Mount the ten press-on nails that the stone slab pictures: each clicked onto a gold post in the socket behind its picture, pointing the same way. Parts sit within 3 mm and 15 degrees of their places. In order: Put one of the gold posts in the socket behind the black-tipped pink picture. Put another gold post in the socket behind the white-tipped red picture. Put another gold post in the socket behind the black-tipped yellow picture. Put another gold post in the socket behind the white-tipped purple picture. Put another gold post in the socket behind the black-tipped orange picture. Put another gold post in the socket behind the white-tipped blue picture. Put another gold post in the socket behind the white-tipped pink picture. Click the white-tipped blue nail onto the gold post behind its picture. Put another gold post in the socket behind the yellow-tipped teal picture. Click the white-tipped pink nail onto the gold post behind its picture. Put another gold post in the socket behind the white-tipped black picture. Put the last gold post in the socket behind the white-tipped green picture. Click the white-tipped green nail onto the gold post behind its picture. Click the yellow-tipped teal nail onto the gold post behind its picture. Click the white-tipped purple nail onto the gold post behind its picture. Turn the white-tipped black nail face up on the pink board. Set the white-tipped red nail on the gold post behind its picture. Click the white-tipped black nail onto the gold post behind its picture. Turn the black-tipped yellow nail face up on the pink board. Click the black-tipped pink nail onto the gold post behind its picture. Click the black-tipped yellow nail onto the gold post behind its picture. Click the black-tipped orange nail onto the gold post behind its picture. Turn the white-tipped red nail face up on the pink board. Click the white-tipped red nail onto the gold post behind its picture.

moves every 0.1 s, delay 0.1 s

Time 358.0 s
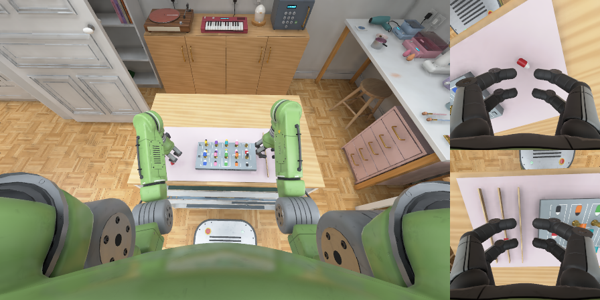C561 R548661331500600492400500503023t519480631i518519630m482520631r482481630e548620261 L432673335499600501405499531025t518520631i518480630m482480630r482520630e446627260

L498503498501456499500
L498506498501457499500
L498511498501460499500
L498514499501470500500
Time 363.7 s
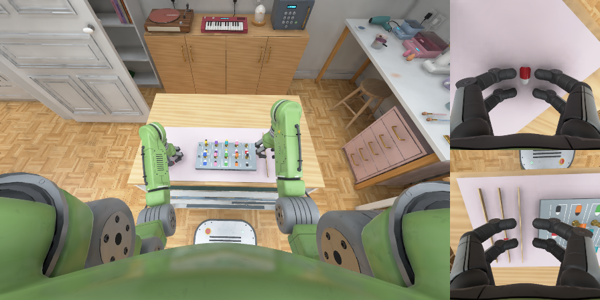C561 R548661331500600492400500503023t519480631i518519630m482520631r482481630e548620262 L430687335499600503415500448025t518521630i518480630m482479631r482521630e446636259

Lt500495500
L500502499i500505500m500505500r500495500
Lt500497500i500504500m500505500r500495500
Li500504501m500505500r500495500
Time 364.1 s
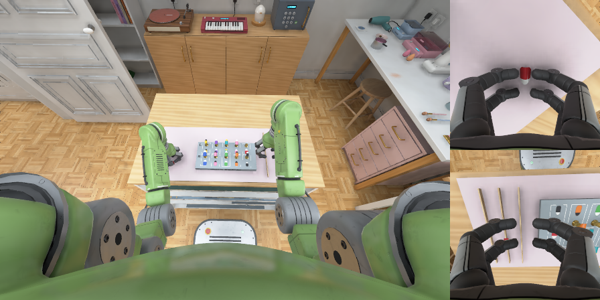C561 R548661331500600492400500503023t519480631i518519630m482520631r482481630e548620262 L430687335499600503415500448017t518517630i518484630m482485631r482515630e446636259

Lt500497501i500504501m500505500r500495500
Lt500497501i500504501m500505500r500495500
L500502498t500496500i500505500m500505500r500495500
Lt500499500i500502500m500505500r500495500
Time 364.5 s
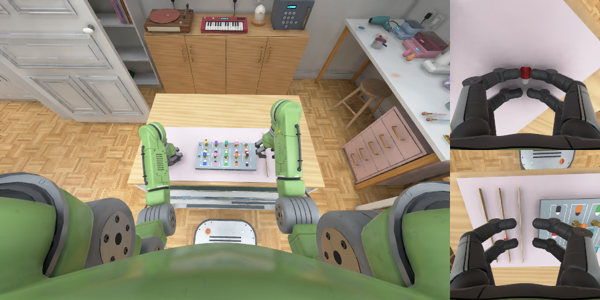C561 R547661331500600492400500503023t519480631i518519630m482520631r482481630e548620262 L430687335499600503415500448012t518514631i518487631m482491631r482509631e446636259

Li500501500m500502500r500498500
Lt500498499i500504498m500502498r500498498
Lt500496498i500507497m500505496r500495496
Lt500495497i500509496m500507495r500493495
hold
L500500498t500494498i500510496
L500497498m500507497
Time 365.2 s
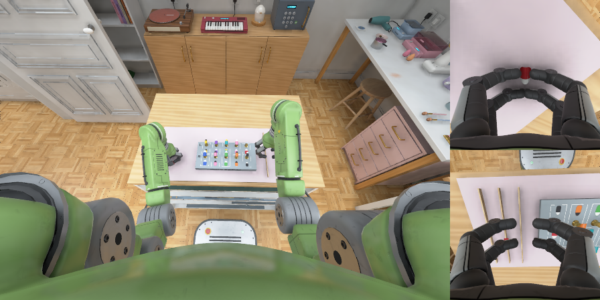C561 R547661331500600492400500503023t519480631i518519630m482520631r482481630e548620262 L430687335499600503415500448011t518514630i518486630m482494629r482506629e446636259

L500493498
L500490499
hold
L500497499
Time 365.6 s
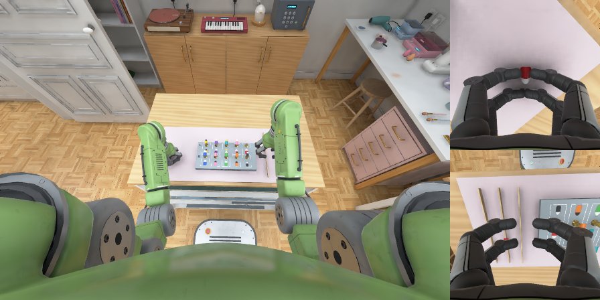C561 R548661331500600492400500503023t519480631i518519630m482520631r482481630e548620261 L430685335499600503415500448011t518514632i518487631m482494630r482506629e446636259

hold
hold
R502500499 L506488501500501500500
R504500499 L514475502500502500500
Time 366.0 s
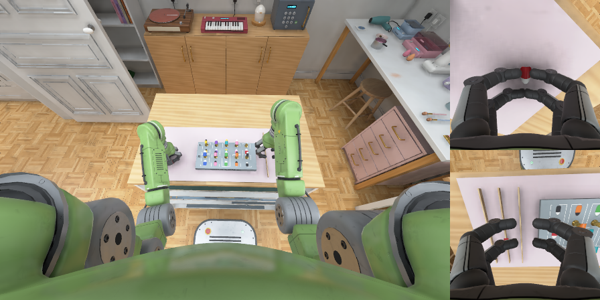C561 R548661331500600492400500503023t519480631i518519630m482520631r482481630e548620261 L431683335499600503414500448011t518514632i518487631m482494630r482506629e447635259

R508499499 L529466506500505500500
R511499498 L544466509499508500500
R515500498 L557477512499510500500t500493495
R519500499 L564491514499511500500
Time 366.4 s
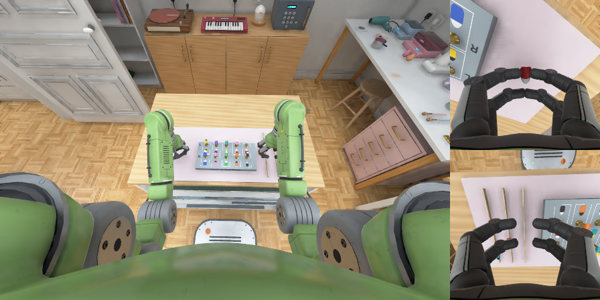C561 R552661330500600492400500503023t519480631i518519630m482520631r482481630e549620261 L447671339498600502410499457011t518514631i518487631m482494630r482506629e449631264

R522500499 L567499515499512499500
R524499499 L567500515500513499500
R523499499 L567499515500513499500
R521499499 L567499515500512499500
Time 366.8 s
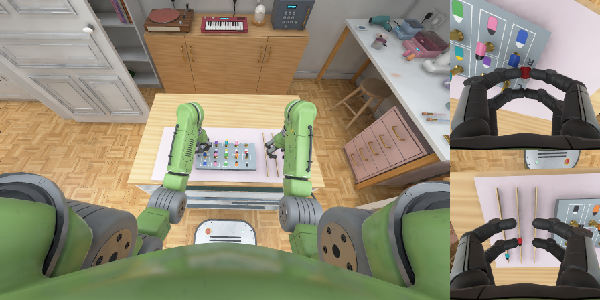C561 R561661330500600492400500503023t519480631i518519630m482520631r482481630e551619261 L474671345498600501404499473011t518513631i518487632m482494630r482506629e457629272

R517499498 L567499515500512499500
R513499498 L567500515500512499500
R508499499 L567499515500512498500
R505500499 L566499515500512498500
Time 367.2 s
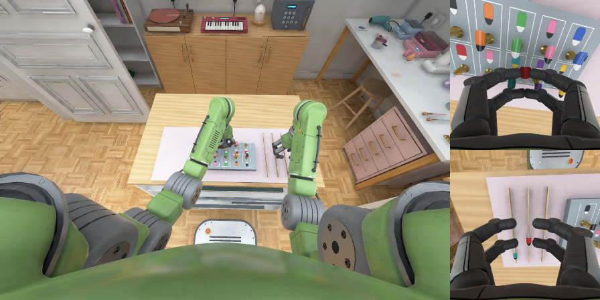C561 R567661330500600492400500503023t519480631i518519630m482520631r482481630e552619262 L502671351499600500401499490011t518513631i518487632m482495630r482506629e469625283

L562499514500512498500
L554499512500510499500
L540500509500507499500
L525500506501505498500
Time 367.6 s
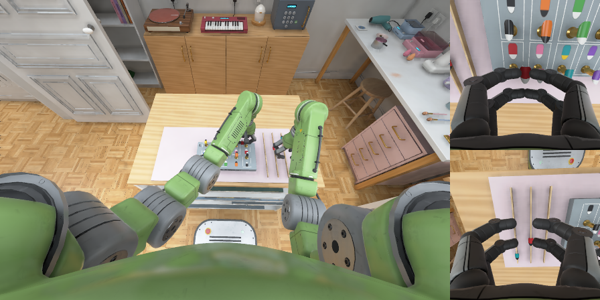C561 R567661330500600492400500503023t519480631i518519630m482520631r482481630e552619262 L522671355499600499400499503011t518513631i518487632m482495630r482506629e479619291

L510500503
L501500500
L498500499
hold
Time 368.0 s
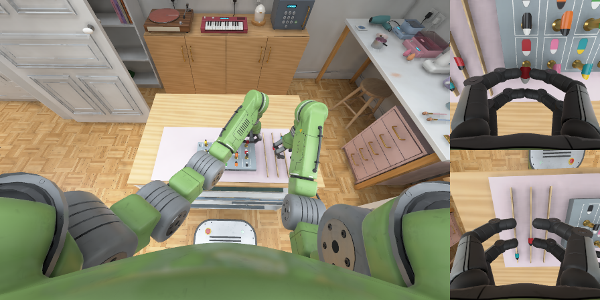C561 R567661330500600492400500503023t519480631i518519630m482520631r482481630e552619262 L527671357500600500400500507011t518513631i518487632m482495630r482506629e483616293

L499499500500500500500
hold
hold
hold
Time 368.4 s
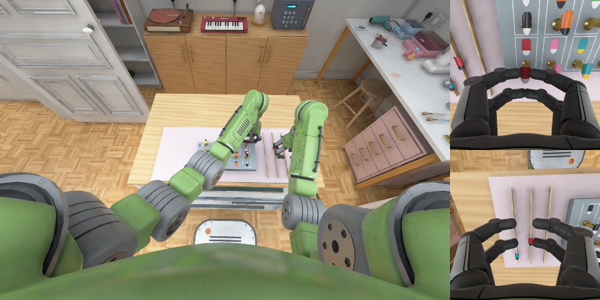C561 R567661330500600492400500503023t519480631i518519630m482520631r482481630e552619262 L527671357500600500400500507011t518513631i518487632m482495630r482506629e483616293

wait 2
R498499499
L498499499
Lt500494497i500511494m500506496
hold
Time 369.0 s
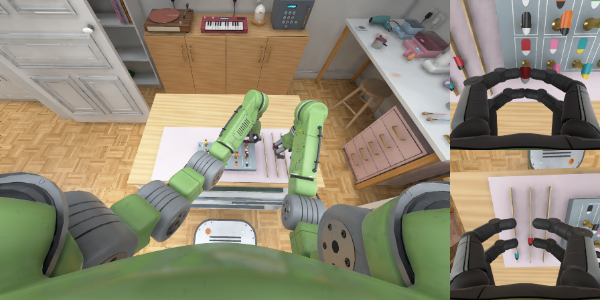C561 R567661330500600492400500503023t519480631i518519630m482520631r482481630e552619262 L527671357500600500400500507011t518513631i518487632m482495630r482506629e483616293

hold
L498501499500498500500
L497502500500497500500
L497502500
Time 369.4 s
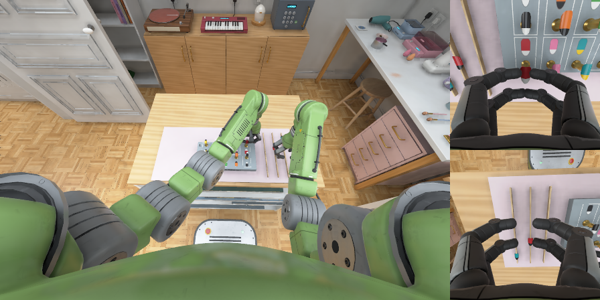C561 R567661330500600492400500503023t519480631i518519630m482520631r482481630e552619262 L526672357500600500400500504011t518514631i518487631m482495630r482506629e483616293

L498501500
L499503499
L499505499
L499507499t500495498i500507497m500504498r500495499
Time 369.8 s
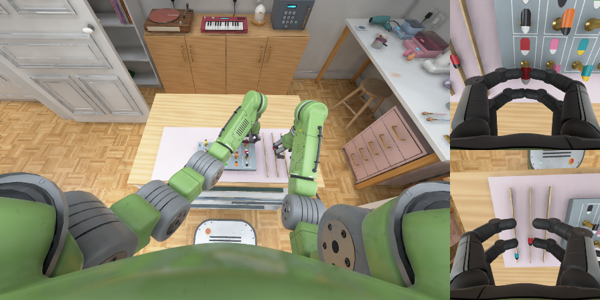C561 R567661330500600492400500503023t519480631i518519630m482520631r482481630e552619262 L526673357500600500400500504009t518513631i518488631m482495630r482506629e483616293

L499508499
R499499500 L498508498
hold
hold
